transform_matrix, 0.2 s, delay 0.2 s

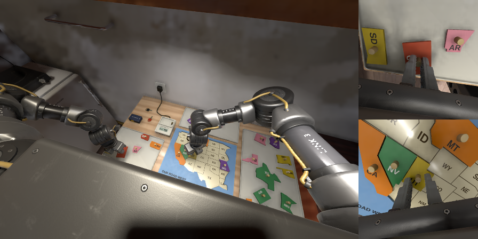R 363 2 47, 1 0 -100, 68 -73 1, 24. L 254 412 44, 0 0 -100, -11 -99 0, 10. Base. Camera 119 20 727, 53 15 -83, 27 -96 0
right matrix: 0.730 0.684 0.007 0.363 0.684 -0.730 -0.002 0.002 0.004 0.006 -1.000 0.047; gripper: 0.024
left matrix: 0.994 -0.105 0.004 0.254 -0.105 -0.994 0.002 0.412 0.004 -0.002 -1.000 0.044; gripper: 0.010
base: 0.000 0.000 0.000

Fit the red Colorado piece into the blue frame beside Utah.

right matrix: 0.730 0.683 0.006 0.380 0.683 -0.730 -0.002 -0.039 0.003 0.006 -1.000 0.082
left matrix: 1.000 0.013 -0.001 0.263 0.013 -1.000 -0.004 0.368 -0.001 0.004 -1.000 0.081; gripper: 0.000
